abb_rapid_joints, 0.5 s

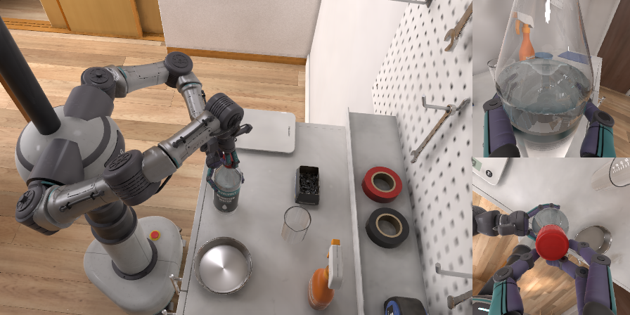R joints 121 -3 72 50 -54 -96 98, 387 3 240, 0 0 -100, 65 -76 0, 17, tips 0 -18 94, 8 23 97, -8 -2 90. L joints 72 46 88 111 -11 6 -4, 389 1 129, 49 -86 -17, -87 -50 2, 62, tips 0 31 97, 8 -43 97, -8 -42 97. Torso joints 276. Camera 462 -508 997, -5 57 -82, 99 11 1
T_ROB_R: MoveAbsJ [120.9,-2.6,71.8,49.7,-54.4,-96.2,98.4], vmax, fine, tool0;
T_ROB_R: g_MoveTo 17.2;
T_ROB_R: Set_thumb [0.0,-17.6,94.2];
T_ROB_R: Set_index [7.6,23.2,96.9];
T_ROB_R: Set_middle [-7.6,-1.5,89.7];
T_ROB_L: MoveAbsJ [72.5,45.7,87.8,111.0,-10.6,6.5,-3.7], vmax, fine, tool0;
T_ROB_L: g_MoveTo 61.8;
T_ROB_L: Set_thumb [0.0,30.6,96.8];
T_ROB_L: Set_index [7.6,-42.6,96.9];
T_ROB_L: Set_middle [-7.6,-42.4,97.2];
Set_torso [276.1];

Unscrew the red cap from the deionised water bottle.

T_ROB_R: MoveAbsJ [120.8,-2.9,71.8,49.1,-54.4,-96.2,98.3], vmax, fine, tool0;
T_ROB_R: g_MoveTo 63.2;
T_ROB_R: Set_thumb [0.0,-31.6,95.9];
T_ROB_R: Set_index [7.6,34.2,96.9];
T_ROB_R: Set_middle [-7.6,55.3,89.3];
T_ROB_L: MoveAbsJ [72.7,45.6,87.3,111.6,-11.2,7.0,-4.5], vmax, fine, tool0;
T_ROB_L: g_MoveTo 46.8;
T_ROB_L: Set_thumb [0.0,-3.7,85.4];
T_ROB_L: Set_index [7.6,-10.7,97.9];
T_ROB_L: Set_middle [-7.6,-8.6,96.7];
